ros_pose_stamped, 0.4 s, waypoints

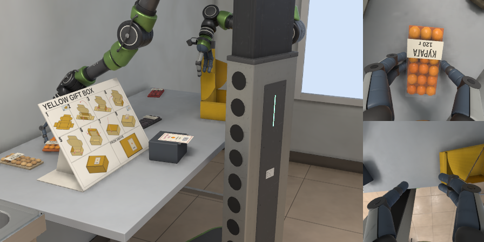R 269 -94 250, 5 -1 -100, 38 -92 3, 61, tips 0 -40 146, 12 38 147, -12 38 147. L 478 504 25, -22 21 -95, 70 71 -1, 65, tips 0 42 145, 12 -40 147, -12 -40 147. Base. Camera -1047 1213 632, 71 -63 -31, -67 -74 0
right_pose: {position: {x: 0.2691, y: -0.0937, z: 0.2497}, orientation: {x: 0.980, y: 0.196, z: 0.025, w: 0.009}}
right_gripper: {position: 0.0612}
right_thumb: {thumb_x: 0.0000, thumb_y: -0.0401, thumb_z: 0.1456}
right_index: {index_x: 0.0115, index_y: 0.0381, index_z: 0.1471}
right_middle: {middle_x: -0.0115, middle_y: 0.0383, middle_z: 0.1467}
left_pose: {position: {x: 0.4781, y: 0.5038, z: 0.0251}, orientation: {x: -0.375, y: -0.914, z: -0.056, w: 0.145}}
left_gripper: {position: 0.0648}
left_thumb: {thumb_x: 0.0000, thumb_y: 0.0418, thumb_z: 0.1453}
left_index: {index_x: 0.0115, index_y: -0.0403, index_z: 0.1467}
left_middle: {middle_x: -0.0115, middle_y: -0.0399, middle_z: 0.1466}
base: {forward: 0.0000, left: 0.0000, turn_left: 0.000}

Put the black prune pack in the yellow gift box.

right_pose: {position: {x: 0.2864, y: -0.0767, z: 0.2289}, orientation: {x: 0.893, y: 0.432, z: 0.120, w: 0.042}}
right_gripper: {position: 0.0939}
right_thumb: {thumb_x: 0.0000, thumb_y: -0.0564, thumb_z: 0.1455}
right_index: {index_x: 0.0115, index_y: 0.0539, index_z: 0.1469}
right_middle: {middle_x: -0.0115, middle_y: 0.0554, middle_z: 0.1465}
left_pose: {position: {x: 0.4768, y: 0.5032, z: 0.0533}, orientation: {x: -0.375, y: -0.914, z: -0.057, w: 0.145}}
left_gripper: {position: 0.0503}
left_thumb: {thumb_x: 0.0000, thumb_y: 0.0281, thumb_z: 0.1435}
left_index: {index_x: 0.0115, index_y: -0.0284, index_z: 0.1456}
left_middle: {middle_x: -0.0115, middle_y: -0.0277, middle_z: 0.1453}
base: {forward: 0.0000, left: 0.0001, turn_left: 0.000}
